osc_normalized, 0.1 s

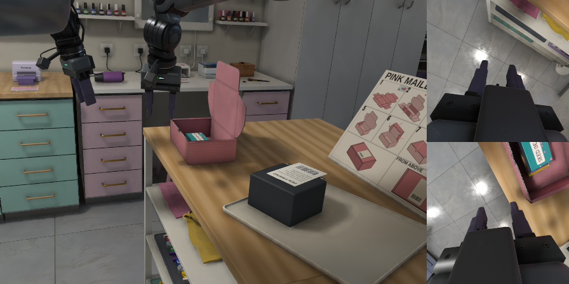R 451 -65 1003, 21 14 -97, 45 -89 -3, 46. L 451 179 1000, 20 -14 -97, -43 -90 4, 37. Base. Camera -394 -590 1276, 86 38 -33, 42 -91 6

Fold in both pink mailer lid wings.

[0.000, 0.000, 0.000, 0.000, 0.000, -0.005, 0.09, 0.000, 0.000, 0.000, 0.000, 0.000, 0.000, 0.21, 0.000, 0.000, 0.000]
